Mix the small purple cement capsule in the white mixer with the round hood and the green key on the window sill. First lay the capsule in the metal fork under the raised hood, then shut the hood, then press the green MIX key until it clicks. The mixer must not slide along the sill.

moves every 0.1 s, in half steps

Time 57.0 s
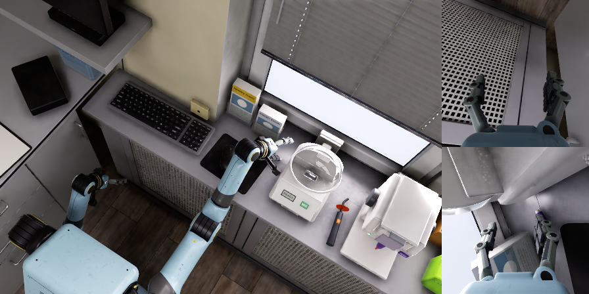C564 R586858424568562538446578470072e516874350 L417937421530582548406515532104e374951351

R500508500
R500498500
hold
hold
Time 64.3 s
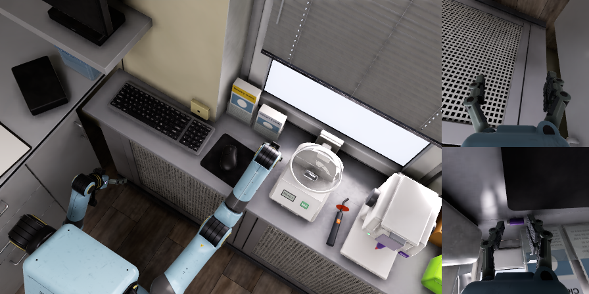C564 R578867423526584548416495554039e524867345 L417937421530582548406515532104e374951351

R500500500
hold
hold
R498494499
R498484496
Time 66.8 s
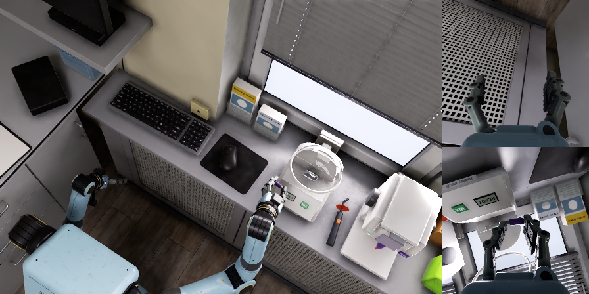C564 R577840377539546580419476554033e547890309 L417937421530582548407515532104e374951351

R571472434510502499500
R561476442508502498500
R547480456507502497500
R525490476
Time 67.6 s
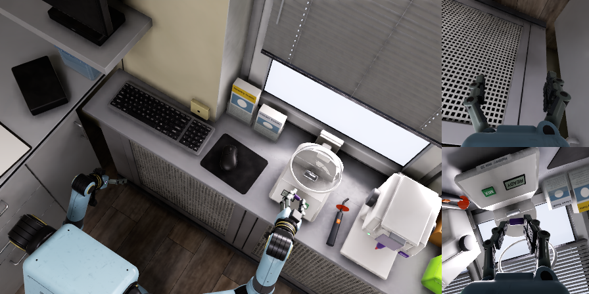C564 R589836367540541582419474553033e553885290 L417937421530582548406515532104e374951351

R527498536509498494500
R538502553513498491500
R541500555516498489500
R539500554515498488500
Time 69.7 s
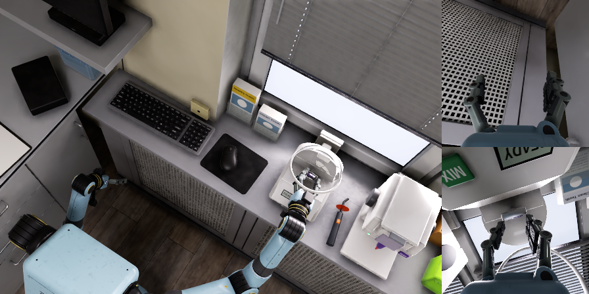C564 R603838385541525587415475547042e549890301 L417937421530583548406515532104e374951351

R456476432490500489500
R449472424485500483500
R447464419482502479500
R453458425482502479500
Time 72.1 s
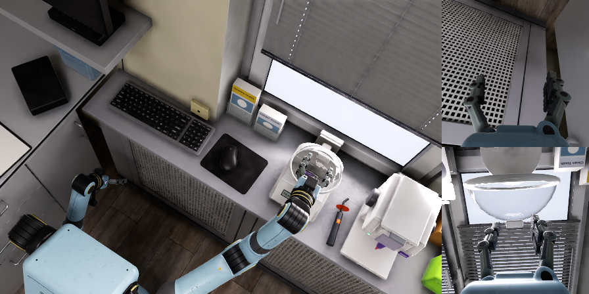C564 R596792376548530582414500551059e544850319 L417937421530582548406515532104e374951351

R487574473
R490578479
R493580488
R499582494
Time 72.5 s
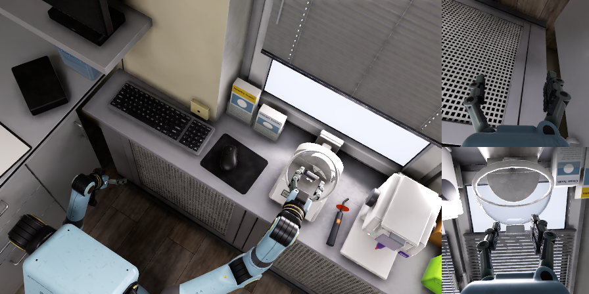C564 R593808372549530582414500551059e549868311 L417937421530582548406515532104e374951351

R503578502
R506572509
R507562514
R510552514
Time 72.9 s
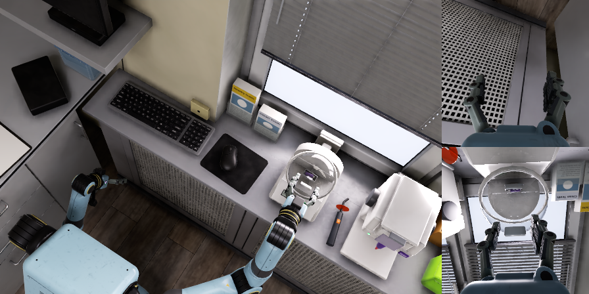C564 R594823374549530582414500551059e551881303 L417937421530583548406515532104e374951351

R509542515
R509536515
R509530515
R507524514
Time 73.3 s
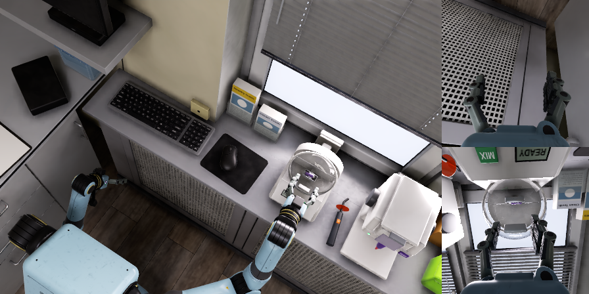C564 R597831377548530582414500551059e550886301 L417937421530582548406515532104e374951351

R507520514
R507516512
R505514510
R505512510
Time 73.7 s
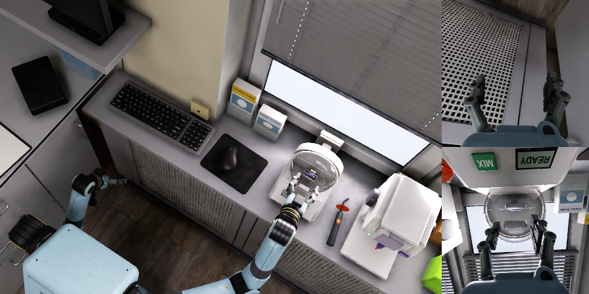C564 R598835379548530582414500551059e550888302 L417937421530582548406515532104e374951351

R505510510
R505508508
R503506507
R503504507
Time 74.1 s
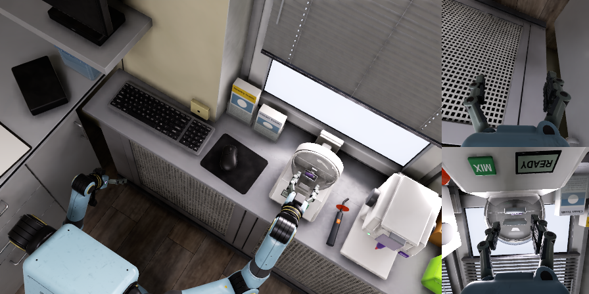C564 R599837381548530582414500551059e549889302 L417937421530582548406515532104e374951351

R503504507
R504504505
R504506505
R503506507
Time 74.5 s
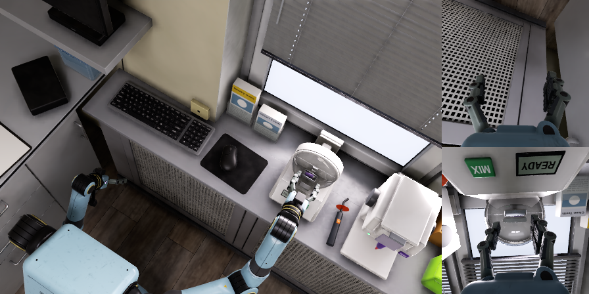C564 R600838383548530582414500551059e549890303 L417937421530582548406515532104e374951351

hold
R500502500
R491502485
R480502464497500501500
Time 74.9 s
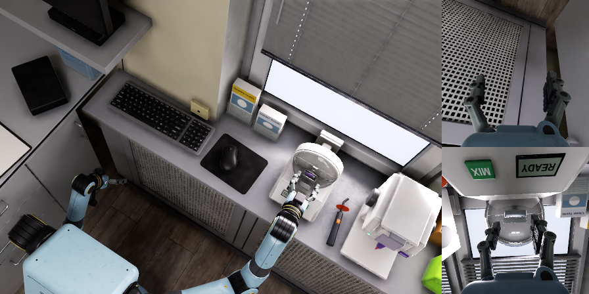C564 R600839382548530582414500551059e549891302 L417937421529583548406515532104e374951351

R478502446493500503500
R485508438488500507460
R499516438481500511460
R513522442474500514460
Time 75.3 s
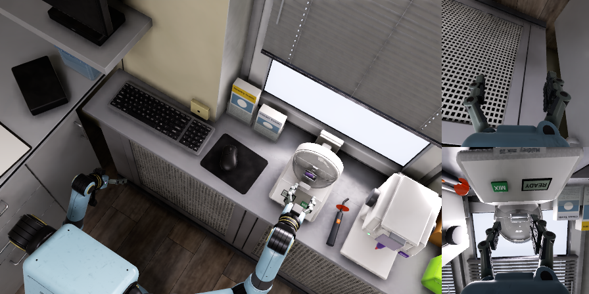C564 R597841370547538579414500551052e552889291 L417937421530582548406515532104e374951351

R517524454474500514460
R518528469480500513460
R517532492487500509500
R515534510
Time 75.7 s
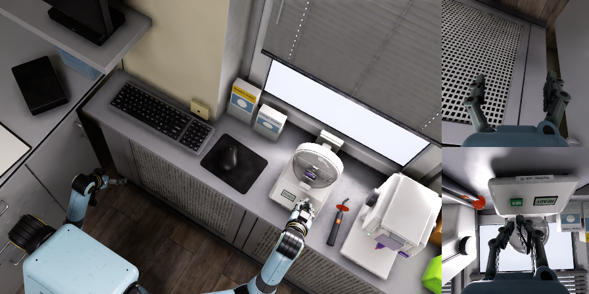C564 R601847364543553573414500551000e553886291 L417937421530582548406515532104e374951351

R509526513
hold
R499498497500500500500
hold
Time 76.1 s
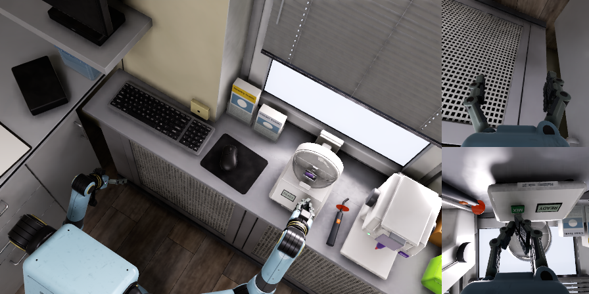C564 R602850366543554573414500551000e552887291 L417937421530582548406515532104e374951351

R500500500
R502506508
R505512515500498500500
R507516514
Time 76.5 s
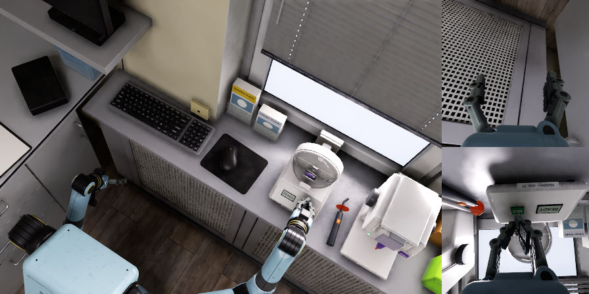C564 R602851367542554573414500550000e552888292 L417937421530582548406515532104e374951351

R505514510
R505512508
R503510507
R502506504
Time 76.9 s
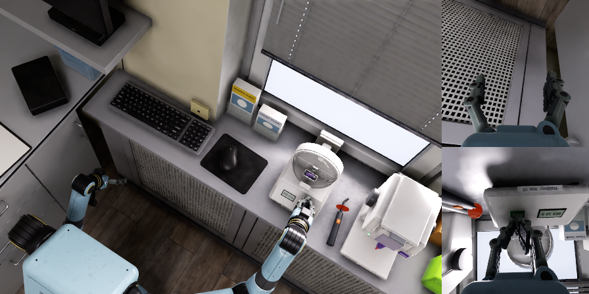C564 R603854369542554573413500550000e552889292 L417937421530582548406515532104e374951351

R502502501500500500540
R495486490500500500540
R485466476500500500540
R470446457507500497540
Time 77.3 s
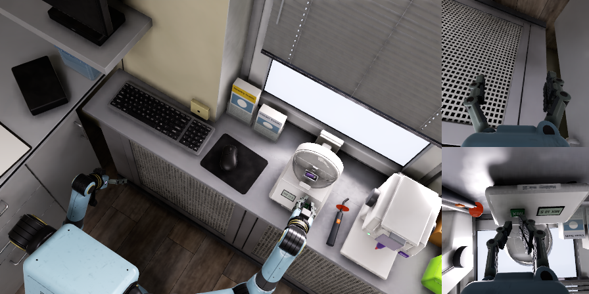C564 R602851367542554573413500550021e552888291 L417937421529583548406515532104e374951351

R460438444512500493540
R455438436515500491535
R453440437515500491500
R457448444514498493500
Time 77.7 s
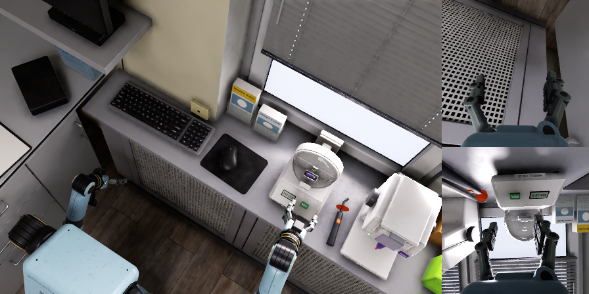C564 R594839355546544577414500551070e554883274 L417937421530582548406515532104e374951351

R466460457512498493500
R481478478
R491490492503498499500
hold
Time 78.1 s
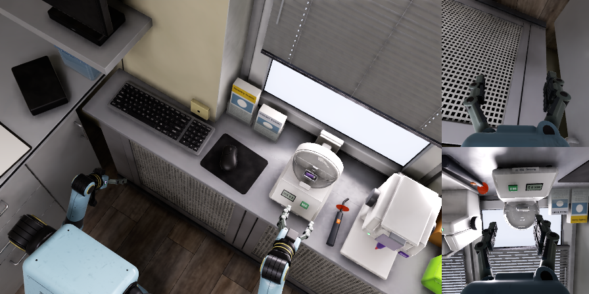C564 R589834349546539580413500550070e554878261 L417937421530582548406515532104e374951351

hold
hold
hold
hold
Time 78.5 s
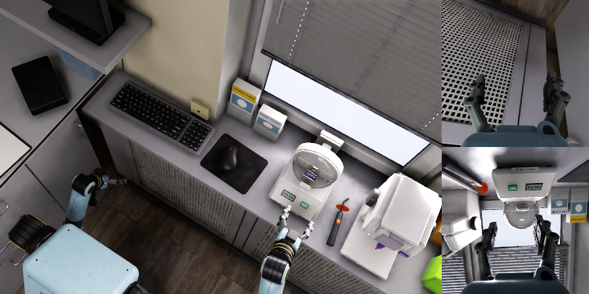C564 R589834349546539580413500550070e554878260 L417937421530582548406515532104e374951351

hold
hold
hold
hold
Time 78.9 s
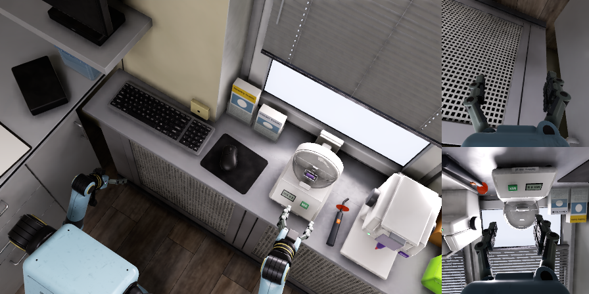C564 R589834349546539580413500550070e554878260 L417937421530582548406515532104e374951351

hold
hold
hold
hold
